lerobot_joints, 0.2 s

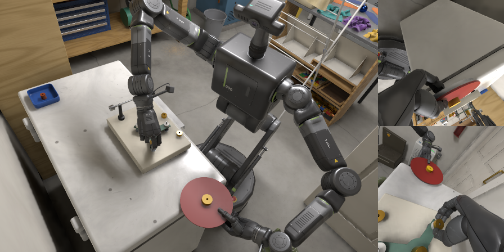R joints 140 29 -143 105 -32 25 146, 490 -89 944, -1 0 -100, 45 89 -1, 17, tips 15 30 124, 24 62 125, 6 62 125, -11 43 56, -22 42 51. L joints 57 62 -66 76 146 -71 81, 491 254 856, 4 -97 24, -1 24 97, 10, tips 15 -35 124, 23 -60 125, 6 -60 125, -10 -43 56, -22 -41 51. Torso joints 224. Base. Camera 914 362 1756, -54 -38 -75, -67 74 10
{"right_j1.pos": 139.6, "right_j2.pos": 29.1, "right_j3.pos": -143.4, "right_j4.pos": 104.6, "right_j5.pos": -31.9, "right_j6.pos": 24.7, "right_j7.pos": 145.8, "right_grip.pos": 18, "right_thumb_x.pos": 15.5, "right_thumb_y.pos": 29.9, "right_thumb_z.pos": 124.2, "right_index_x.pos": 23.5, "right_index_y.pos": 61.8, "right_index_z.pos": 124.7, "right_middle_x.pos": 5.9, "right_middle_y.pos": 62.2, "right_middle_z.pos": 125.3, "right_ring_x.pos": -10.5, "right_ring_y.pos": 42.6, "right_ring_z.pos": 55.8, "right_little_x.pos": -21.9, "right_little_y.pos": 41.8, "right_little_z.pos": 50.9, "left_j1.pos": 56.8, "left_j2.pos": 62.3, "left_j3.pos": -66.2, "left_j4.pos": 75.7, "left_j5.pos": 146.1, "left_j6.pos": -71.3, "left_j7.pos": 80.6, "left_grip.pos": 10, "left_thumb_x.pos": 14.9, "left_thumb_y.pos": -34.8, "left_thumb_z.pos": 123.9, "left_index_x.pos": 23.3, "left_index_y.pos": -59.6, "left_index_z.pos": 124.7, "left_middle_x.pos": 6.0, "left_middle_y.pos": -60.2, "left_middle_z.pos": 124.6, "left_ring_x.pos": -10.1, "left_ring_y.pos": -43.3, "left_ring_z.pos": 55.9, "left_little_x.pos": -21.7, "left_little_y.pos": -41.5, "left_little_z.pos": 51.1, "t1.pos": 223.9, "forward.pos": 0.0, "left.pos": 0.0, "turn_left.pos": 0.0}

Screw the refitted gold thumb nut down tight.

{"right_j1.pos": 137.7, "right_j2.pos": 30.4, "right_j3.pos": -140.9, "right_j4.pos": 103.0, "right_j5.pos": -32.1, "right_j6.pos": 27.9, "right_j7.pos": 142.2, "right_grip.pos": 2, "right_thumb_x.pos": 14.5, "right_thumb_y.pos": 36.4, "right_thumb_z.pos": 122.7, "right_index_x.pos": 23.5, "right_index_y.pos": 60.8, "right_index_z.pos": 124.7, "right_middle_x.pos": 5.9, "right_middle_y.pos": 57.1, "right_middle_z.pos": 123.3, "right_ring_x.pos": -10.7, "right_ring_y.pos": 42.8, "right_ring_z.pos": 55.4, "right_little_x.pos": -21.1, "right_little_y.pos": 41.0, "right_little_z.pos": 51.7, "left_j1.pos": 56.6, "left_j2.pos": 62.2, "left_j3.pos": -66.0, "left_j4.pos": 75.5, "left_j5.pos": 146.7, "left_j6.pos": -71.4, "left_j7.pos": 80.2, "left_grip.pos": 0, "left_thumb_x.pos": 21.7, "left_thumb_y.pos": -80.3, "left_thumb_z.pos": 95.9, "left_index_x.pos": 18.3, "left_index_y.pos": -29.5, "left_index_z.pos": 107.7, "left_middle_x.pos": 4.0, "left_middle_y.pos": -34.3, "left_middle_z.pos": 108.7, "left_ring_x.pos": -10.2, "left_ring_y.pos": -43.6, "left_ring_z.pos": 55.6, "left_little_x.pos": -21.1, "left_little_y.pos": -40.7, "left_little_z.pos": 51.7, "t1.pos": 224.2, "forward.pos": 0.0, "left.pos": 0.0, "turn_left.pos": 0.0}
